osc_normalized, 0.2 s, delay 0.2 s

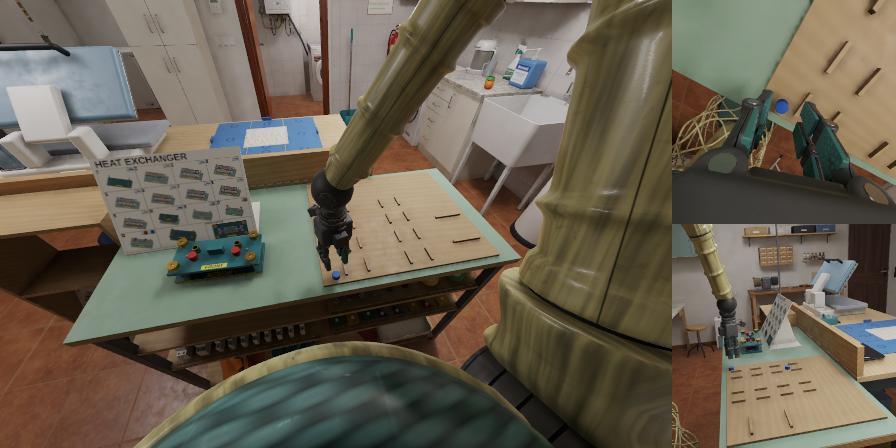R 475 -143 92, -1 0 -100, 12 -99 0, 38. Base. Head -19 46. Camera 126 -28 597, 66 -23 -71, -33 -94 0

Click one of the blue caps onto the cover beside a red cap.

[0.006, -0.005, -0.166, 0.000, 0.000, 0.000, 0.49, 0.000, 0.000, 0.000, 0.000, 0.000]
